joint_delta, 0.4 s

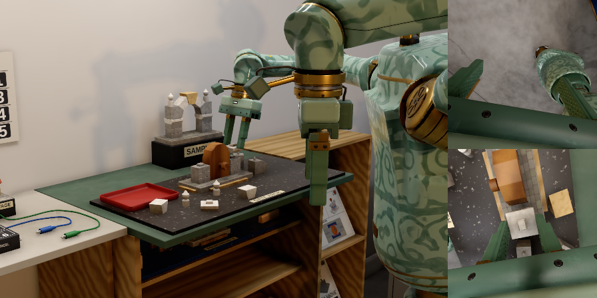R joints 101 77 -85 114 -114 94 -42, 482 -349 104, 17 20 -97, 77 -64 1, 39. L joints 39 131 -22 125 154 -94 41, 320 440 229, 0 0 -100, 0 -100 0, 110. Torso joints 232. Base. Camera 378 1256 468, 8 -97 -23, -100 -8 0

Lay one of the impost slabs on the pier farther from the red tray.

R488492499498502484512492 B500500500
